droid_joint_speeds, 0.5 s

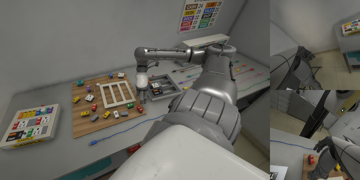R joints -4 84 -4 118 119 -91 -97, 341 -463 112, -3 1 -100, -54 84 2, 75, tips 11 6 133, 26 96 135, 7 96 135, -11 43 71. L joints 36 137 -59 133 103 -20 18, 406 561 310, 0 0 -100, -100 0 0, 104, tips 9 10 133, 25 -112 135, 6 -113 135, -11 -113 131. Torso joints 781. Base. Head -52 46. Camera 101 -64 641, 42 -55 -72, -79 -61 0

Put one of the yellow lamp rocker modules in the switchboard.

[0.54, -0.36, -0.36, 0.13, -0.28, 0.17, 0.78, 0.28, 0.000, 0.000, 0.000, 0.000, 0.000, 0.000, 0.000, 0.000, 0.000, 0.000, 0.000, 0.000, 0.00, 0.00, 0.00, 0.00, 0.00, 0.00, 0.00, 0.00, 0.000, 0.000, 0.000, 0.000, 0.000, 0.000, 0.000, 0.000, 0.000, 0.000, 0.000, 0.000, 0.000, 0.000, 0.000, 0.000, 0.00, 0.00]
